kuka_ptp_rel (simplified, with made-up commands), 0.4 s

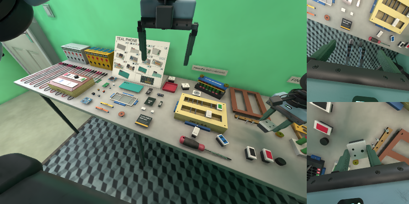R joints 114 52 -80 82 86 -95 -91, 579 -372 85, 0 0 -100, 86 51 0, 43. L joints 154 16 -97 75 122 -101 60, 514 71 333, 0 0 -100, 0 -100 0, 110. Torso joints 371. Base. Head 15 44. Camera 206 21 457, 70 19 -69, 26 -97 0

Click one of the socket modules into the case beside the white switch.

R: PTP_REL {A1 2.05, A2 -10.89, A3 -0.40, A4 1.87, A5 0.75, A6 -1.65, A7 35.12}
R: GRIP(33.3)
L: PTP_REL {A1 0.05, A2 -0.04, A3 0.02, A4 0.05, A5 0.03, A6 -0.01, A7 0.09}
